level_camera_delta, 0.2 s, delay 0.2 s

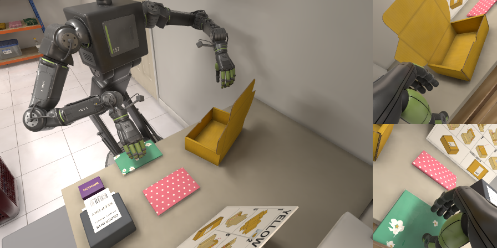R -191 619 522, 6 100 -5, 58 -8 -81, 42, tips 15 19 124, 21 75 125, 4 76 125, -12 76 121, -27 77 110. L 172 506 858, 2 100 -10, -28 10 96, 49, tips 15 -15 124, 21 -79 126, 4 -79 126, -13 -80 122, -28 -82 110. Base. Camera 1460, 0 67 74, 100 0 0

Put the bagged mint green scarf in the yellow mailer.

R471513529456500473499t500501500i500499500m500500500r500500500l500500500 L500500500500500500501t500500500i500500499m500500500l500500500 B500500500
